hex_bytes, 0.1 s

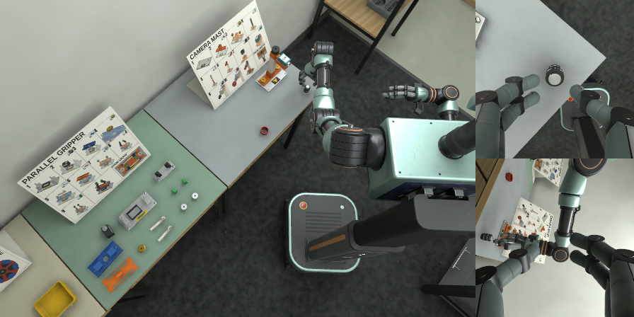R 646 1181 705, -100 0 3, -1 -97 -26, 35, tips 0 -27 145, 12 25 146, -12 26 146. L 378 1361 861, 0 100 0, 99 0 -16, 35, tips 0 26 146, 12 -25 147, -12 -25 147. Base. Camera 1434, 3 94 33, 100 -3 0

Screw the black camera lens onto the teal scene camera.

800800800800800800B7F80080080080080080080080080080C7F8801800800800B8C800800800800800800800800800800800800
